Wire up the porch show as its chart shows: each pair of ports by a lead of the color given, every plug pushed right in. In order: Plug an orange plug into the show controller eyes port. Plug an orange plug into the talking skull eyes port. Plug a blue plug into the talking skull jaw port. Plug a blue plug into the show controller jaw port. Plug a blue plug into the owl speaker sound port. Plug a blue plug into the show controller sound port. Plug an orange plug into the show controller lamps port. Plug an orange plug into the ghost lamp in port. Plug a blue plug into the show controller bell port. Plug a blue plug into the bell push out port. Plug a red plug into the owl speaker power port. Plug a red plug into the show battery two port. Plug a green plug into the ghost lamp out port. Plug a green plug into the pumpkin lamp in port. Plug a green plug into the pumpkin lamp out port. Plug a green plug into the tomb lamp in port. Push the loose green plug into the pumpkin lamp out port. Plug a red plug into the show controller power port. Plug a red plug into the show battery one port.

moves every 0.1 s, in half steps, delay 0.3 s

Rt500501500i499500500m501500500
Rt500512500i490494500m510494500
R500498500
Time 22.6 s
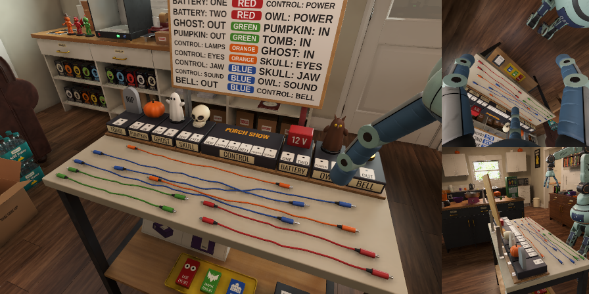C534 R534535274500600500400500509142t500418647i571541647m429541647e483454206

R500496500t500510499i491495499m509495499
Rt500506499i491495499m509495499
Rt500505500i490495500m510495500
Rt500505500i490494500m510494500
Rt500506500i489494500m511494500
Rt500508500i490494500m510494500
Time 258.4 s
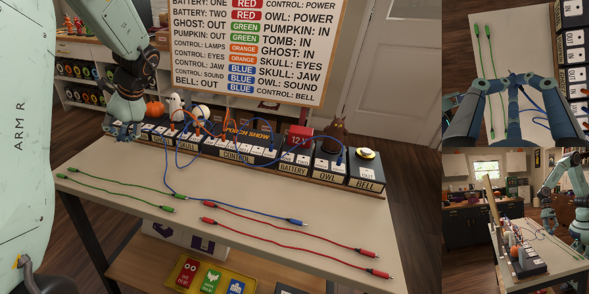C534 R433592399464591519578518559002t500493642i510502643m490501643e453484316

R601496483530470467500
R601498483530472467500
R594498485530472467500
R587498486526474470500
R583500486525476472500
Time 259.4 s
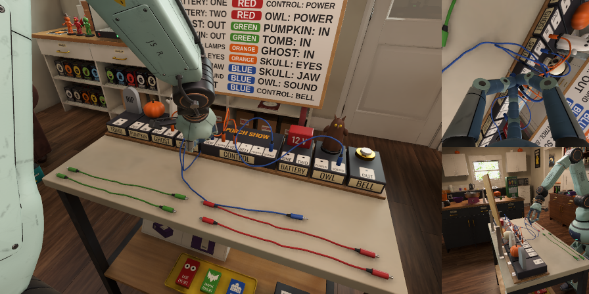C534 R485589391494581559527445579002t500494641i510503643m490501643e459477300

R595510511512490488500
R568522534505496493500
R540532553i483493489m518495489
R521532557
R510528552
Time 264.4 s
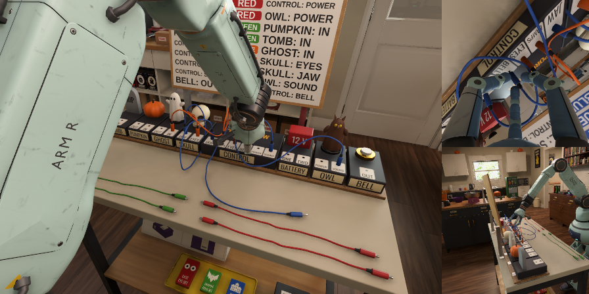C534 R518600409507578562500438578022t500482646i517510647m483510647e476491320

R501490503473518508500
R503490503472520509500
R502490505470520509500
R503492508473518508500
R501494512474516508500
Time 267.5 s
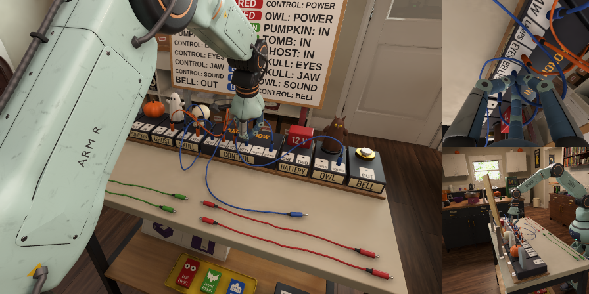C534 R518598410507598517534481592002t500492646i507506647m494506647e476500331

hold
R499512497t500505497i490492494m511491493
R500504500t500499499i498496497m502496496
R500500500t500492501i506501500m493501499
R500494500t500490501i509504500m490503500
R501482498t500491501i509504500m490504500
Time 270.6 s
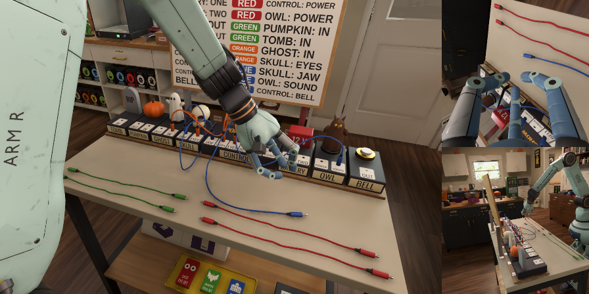C534 R534590359561578487431560541023t500481646i517510646m483510646e465483311

R500560489483470488500
R501558492491482492500
R503548493
R502538495498498499500
R500520496
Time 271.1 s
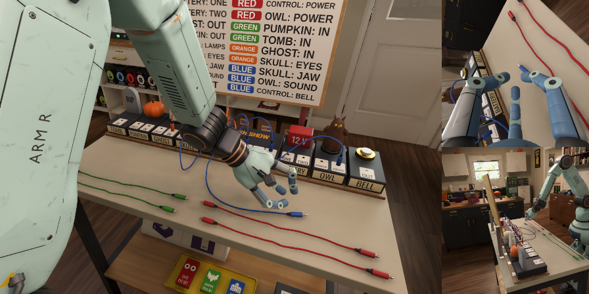C534 R536605354573568496432573505023t500481646i517510646m483510646e468487317

hold
R500500500
hold
hold
hold
hold
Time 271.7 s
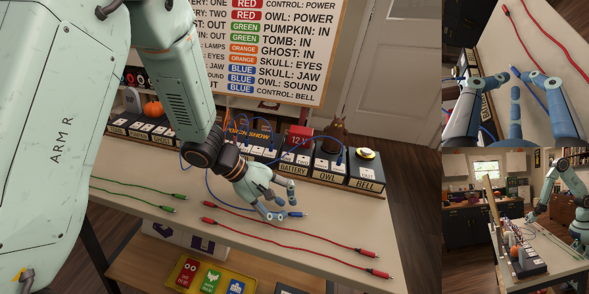C534 R536612353574567497433574502023t500481646i517510646m483510646e471491323

R503500499
R506502501
R511504500
R512504499
R512502499500502500500
R511502500
R511504500
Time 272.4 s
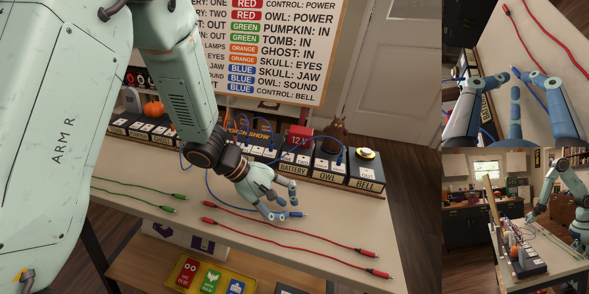C534 R537612353574567497433574502023t500481646i517510646m483510646e471492323

R509504500
R509502500
R511502500500502500500
R511504500
R509506500
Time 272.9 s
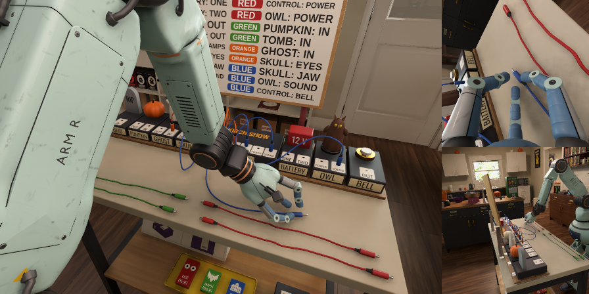C534 R540613353574567496433574503023t500481646i517510646m483510646e473493324

R506508501
R504510500
R503510499
R502510501
R500510500
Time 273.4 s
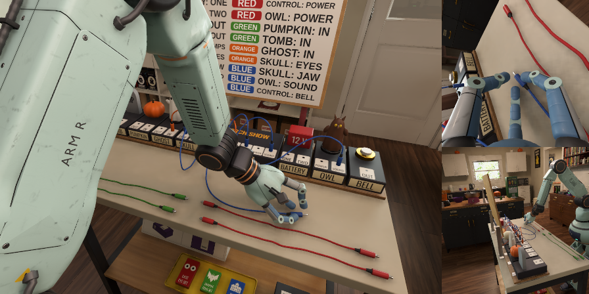C534 R543614353574567495433574503023t500481646i517510646m483510646e475494325

R500510500
R500500500
Ri500502501m500502501
hold
hold
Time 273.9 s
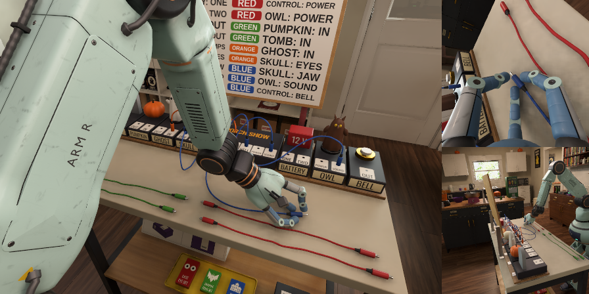C534 R543617353574567496433574503021t500481646i517508646m483508646e476496326

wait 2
Rt500501500i499501500m501500500
Rt500502499i497499499m503499499
R500502500t500507497i490495495m510495495
Rt500513494i484491491m516491491
Rt500513494i484491491m516491490
Rt500508497i487494493m514494493
Rt500501500i489497495m511497495
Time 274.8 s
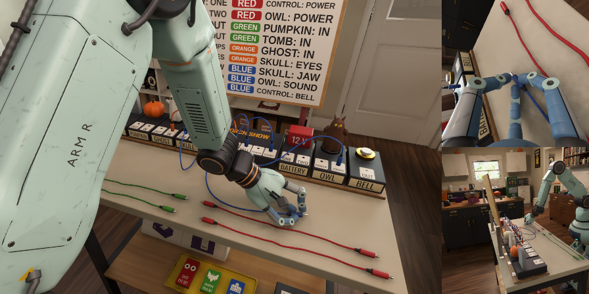C534 R543617353574567495433574503011t500486644i511506644m488506644e476496326

R500502500t500507496i482494489m518493489
R500504500t500506496i483494489m517494489
R500506500t500506496m518494489
R500508500i482494489
hold
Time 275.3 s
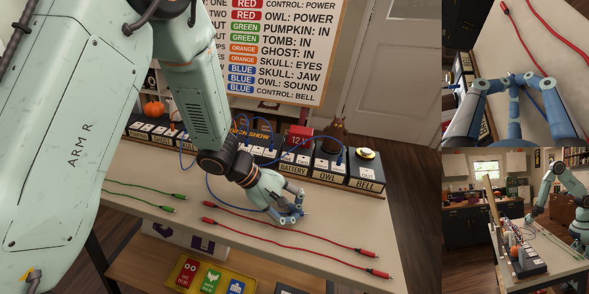C534 R543617353574567495433574503002t500494641i510502643m490502643e476496326

R500504500
R500504500t500507496
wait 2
R504484502504502502500
R508464501509506504500
R512454499519518511500t500506497
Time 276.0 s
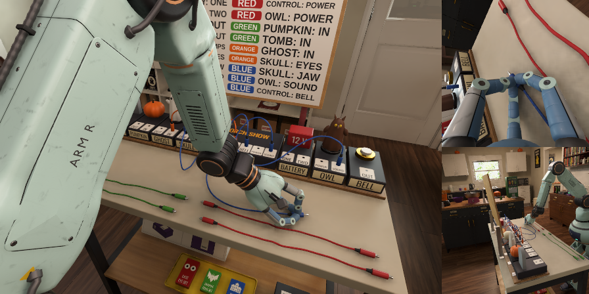C534 R543618353574567495433574503002t500493641i510501643m490501643e476497327

R513452499529528519500
R513450501534532522500
R513448501539534521500
R515452500536532522500
R521454503536532522500
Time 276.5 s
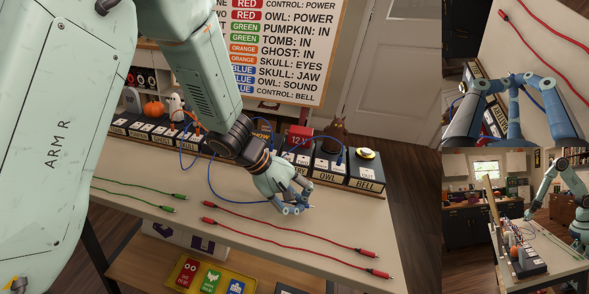C534 R546608353566575497428565527002t500494641i510501643m490502643e474490319

R527460503536532522500
R531464503536532522500
R538470504537534521500
R544476504537534521500
R548484506538532523500
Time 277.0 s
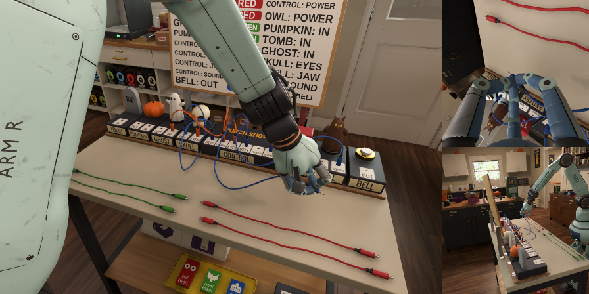C534 R551596354551586507433534566002t500494641i510502643m490502643e472483307

R548490506538532523500
R548494506537534521500
R548494506537532521500i482495489
R546494505536532522500
R548494506539532521500
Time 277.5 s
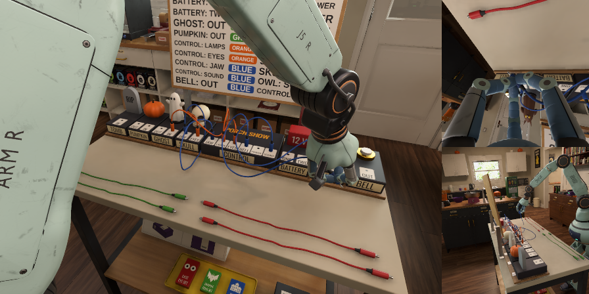C534 R563591355538589525456494589002t500494641i510501643m490502643e478484304

R547494508539532521500
R549494508539534521500
R548498510537534521500
R545502513537532521500
R542506519539532521500
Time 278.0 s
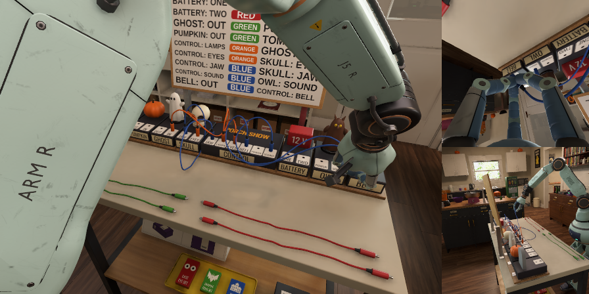C534 R576589357531584545489456589002t500494641i510502643m490502643e488488303

R539510526537532521500
R535518535530526516500
R531524544521518512500
R525528548511510505500
R520528548m518495489
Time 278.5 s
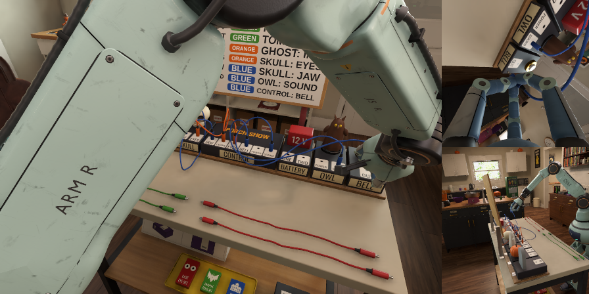C534 R588590363532572562525430567002t500494641i510502643m490502643e498495303

R515524540
R511518529
R506510516
hold
hold
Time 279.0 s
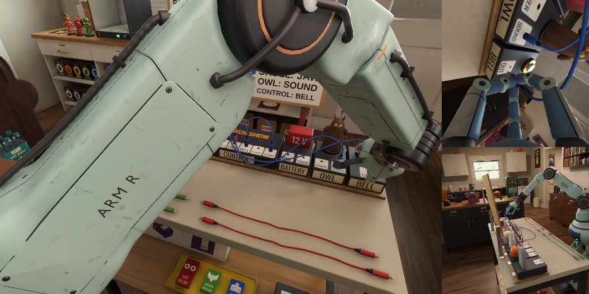C534 R594597375534568565532427560002t500494641i510502643m490502643e506504309

hold
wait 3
R501500503499500502500
R501502507498500505500
R502504510497500507500
R502504510497500507500
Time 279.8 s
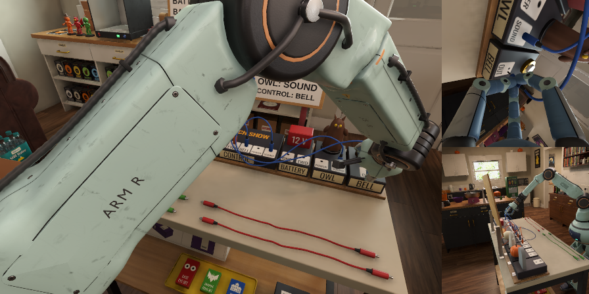C534 R594598376534568565531427560002t500494641i510502643m490502643e507506310

R503504508496500505500
R506506507497500503500
R507508505
R507508505
R505506504
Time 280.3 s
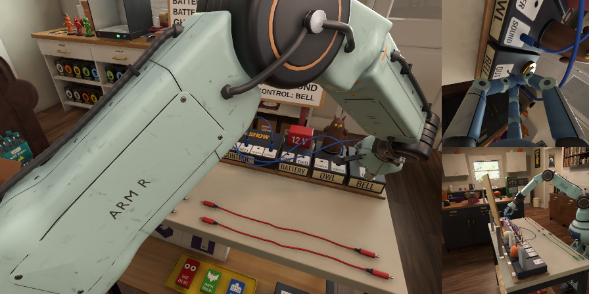C534 R595599378530572563535430562002t500494641i510502643m490502643e508508311

R500506500
R498506499
R498506499
R498508499
R501510498
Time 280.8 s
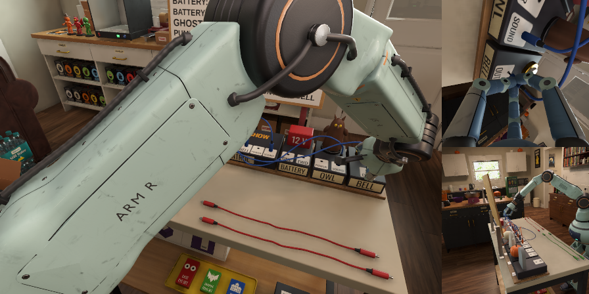C534 R596601379530572562536431563002t500494641i510502643m490502643e509510312

R501512498499500502500
R500514500
R500512500
Ri481494488
R502500501500500500500
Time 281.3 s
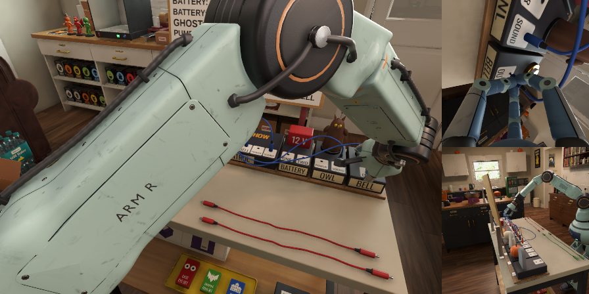C534 R596602379530572563536431563001t500495641i510502643m490503643e510510312

hold
hold
hold
hold
hold
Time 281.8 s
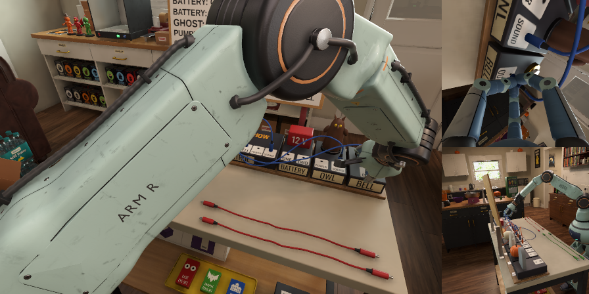C534 R596602379530572563536431563001t500495641i510502643m490503643e510511312

R498500499t500503498i490497495m509497495
Rt500499500i499500500m501500500
R497498501t500498500i502501500m498501500
R499494502497500501500
R500490504489500506500
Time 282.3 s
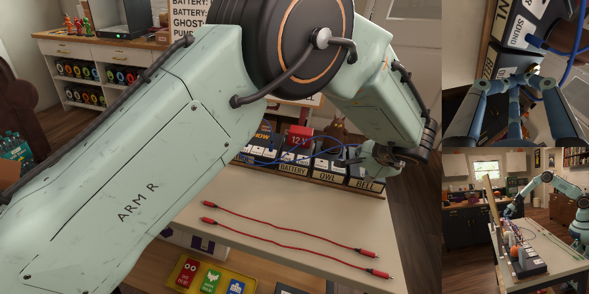C534 R596602379530572563536431563002t500494641i510502643m490503643e510510312

R500484504477498512500
R502484505470498513500
R503486503468500512500
R503486503469500510500m501500500
R503484503470500513500t500497502i501502501m499502501
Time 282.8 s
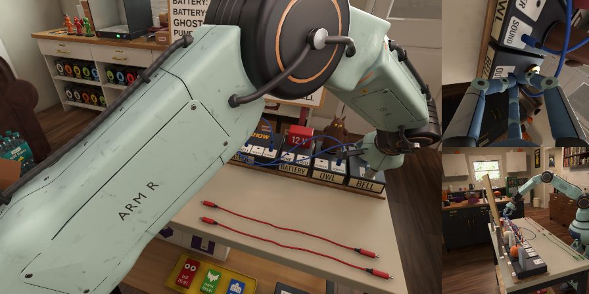C534 R596600379525580554539441570006t500493641i512503643m488503644e510511313

R503486503470500513500t500494504i502504503m498503502
R504488506470498513500t500492504i504506503m497504502
R504492511475498511500t500493503i504506503
R506496511479500508500i504505502m498503501
R503498508484500506500i503504502
